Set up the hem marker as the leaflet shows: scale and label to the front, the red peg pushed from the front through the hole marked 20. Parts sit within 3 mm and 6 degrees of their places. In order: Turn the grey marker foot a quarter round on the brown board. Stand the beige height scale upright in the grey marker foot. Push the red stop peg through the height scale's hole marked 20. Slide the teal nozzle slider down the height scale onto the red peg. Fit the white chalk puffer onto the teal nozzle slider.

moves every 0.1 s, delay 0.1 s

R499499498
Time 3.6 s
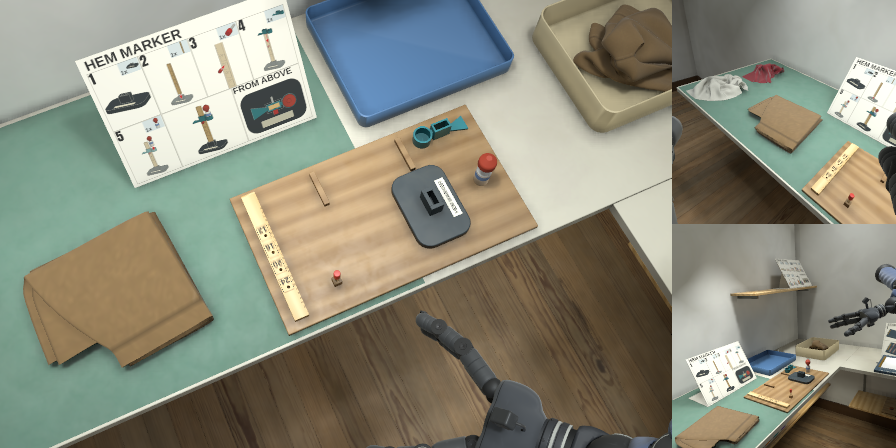C567 R522746294414532540541497591152t500408677i515590678m485590678e665690338

R499498498
R499494498e503499503
R499490499e502494503
R499485498e502490503
R499482498e503487503
R499477498e504483502
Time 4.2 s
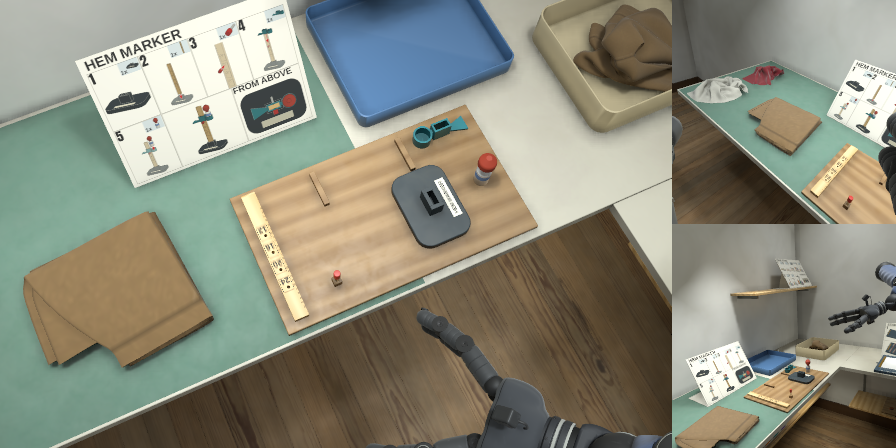C567 R522742294414532540541497591152t500408677i515590678m485590678e665687338

R499473498e505481502
R499476498e504483502
R499479498e503485503
R499481498e502485503
R499480499e503484503
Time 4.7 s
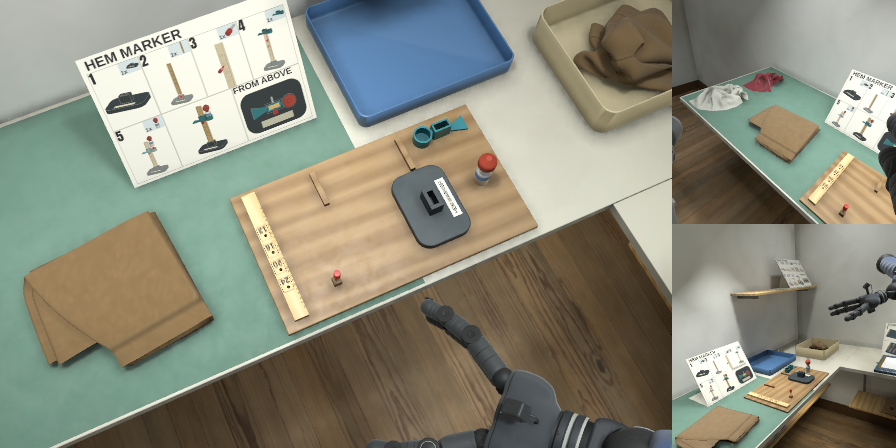C567 R522729294414532540541497591152t500408677i515590678m485590678e666675338

R499480498e502484503
R499479498e502484503
R499478498e503483503
R499479498e503483503
R500479498e503484503
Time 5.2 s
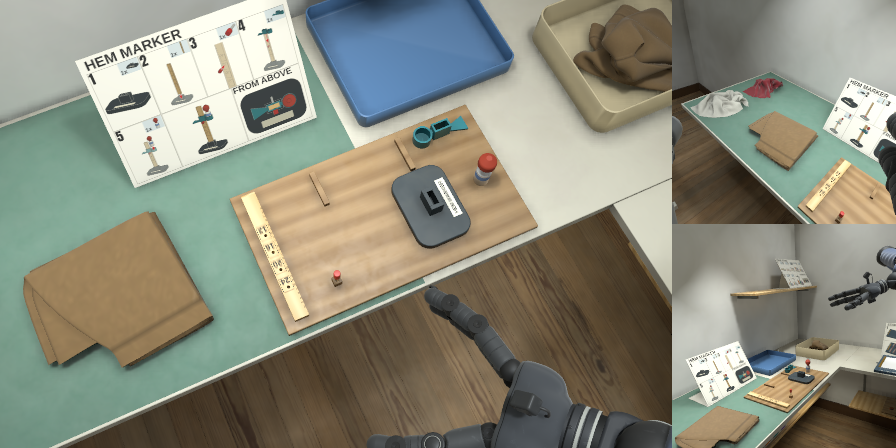C567 R522718294414532540541497591152t500408677i515590678m485590678e666664338

R499479498e502484503
R499479498e502484503
R499478498e503484503
R499479498e503484503
R499479498e503484503
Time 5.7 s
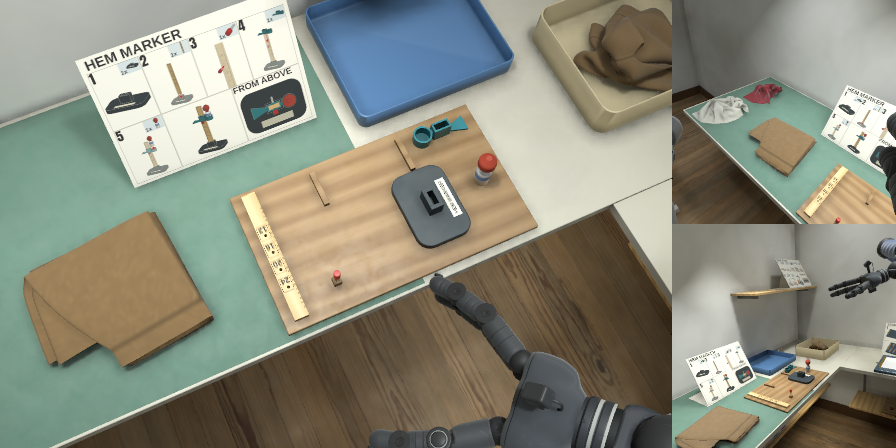C567 R522707294414532540541497591152t500408677i515590678m485590678e665652338

R499480498e503485503
R499480498e503485503
R499479498e503484503
R499479498e503484503
R499479498e503485503
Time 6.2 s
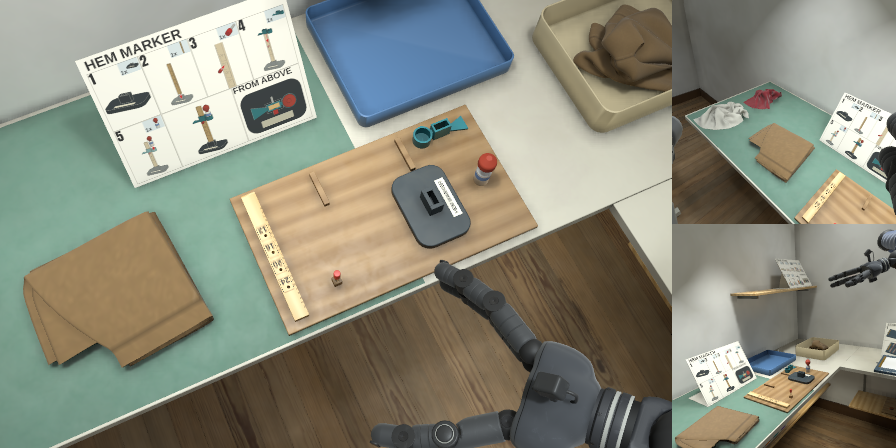C567 R522696294414532540541497591152t500408677i515590678m485590678e665641338

R499480498e502486503
R499480498e502485503
R499483498e501486504
R499487498e501489505
R498492498e502495504
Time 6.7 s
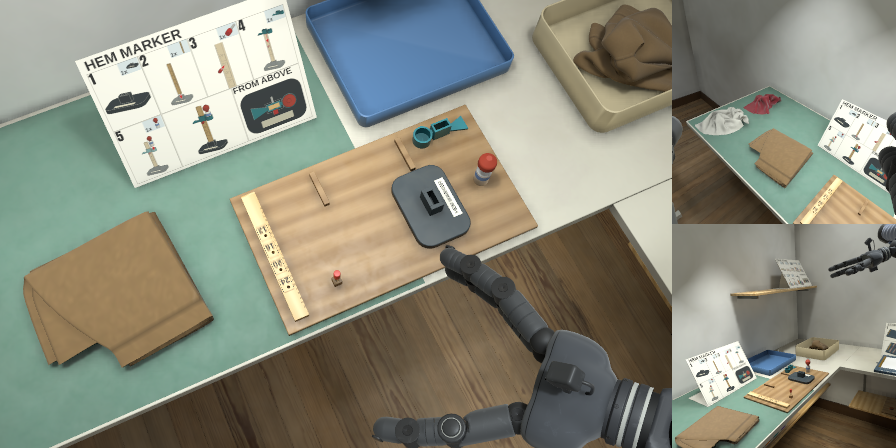C567 R522685294414532540541497591152t500408677i515590678m485590678e665630338

R498496498e503501503
Re503504503
hold
hold
hold
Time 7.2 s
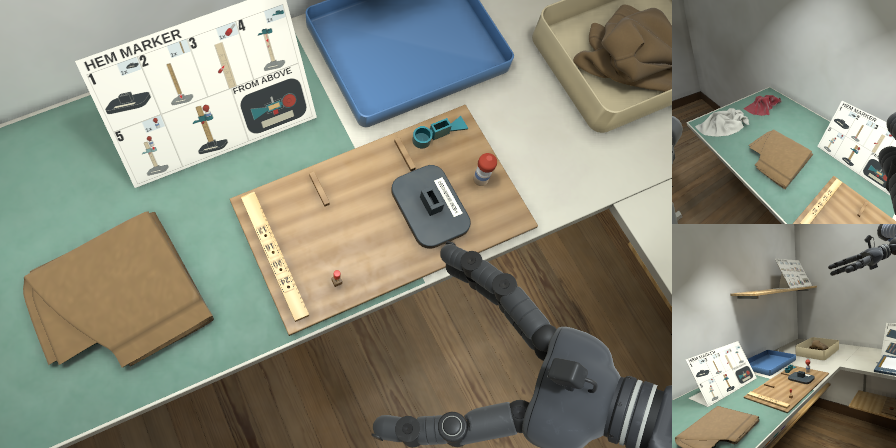C567 R522684294414532540541497591152t500408677i515590678m485590678e665628338

B502502501
B507509503
B513519506
B519528509
B526536512
R496500499 B531543515
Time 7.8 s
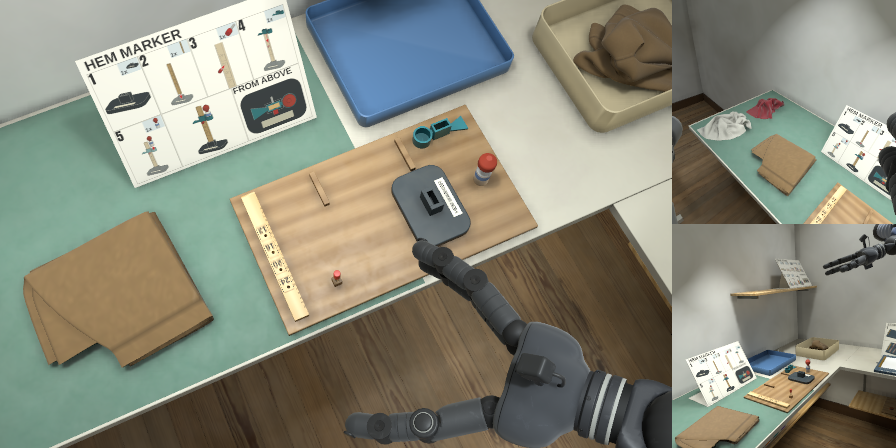C567 R512683295413532539540497592152t500408677i515590678m485590678e652629342

B534548517
B535551518
B537553518
B536551517
B534549517
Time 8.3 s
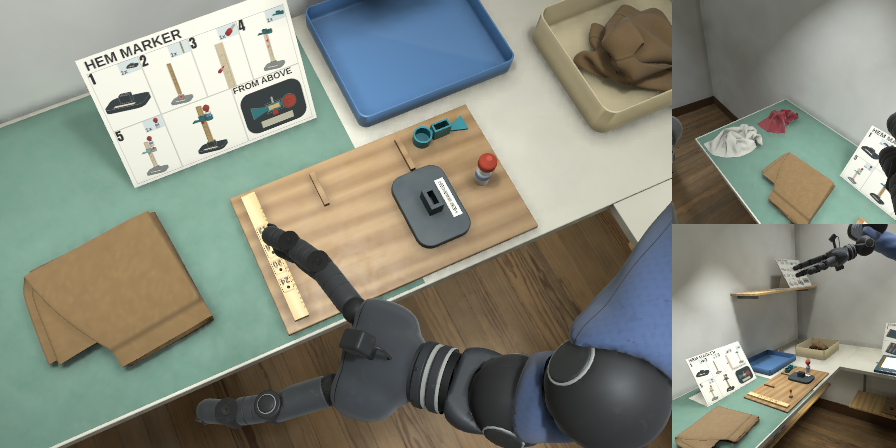C567 R474684299411532533534497594152t500408677i515590678m485590678e613628354

B530543515
B526537512
B520529510
B513519507
B506509503
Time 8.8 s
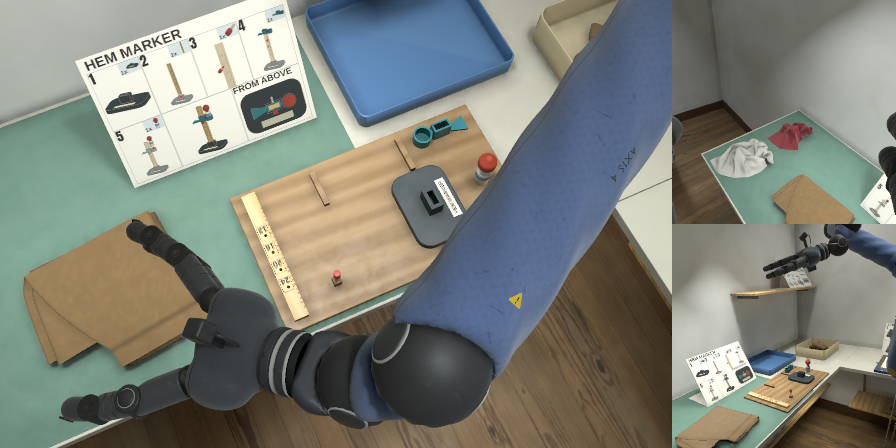C567 R443684300410532529529497596152t500408677i515590678m485590678e580627362

hold
hold
hold
hold
hold
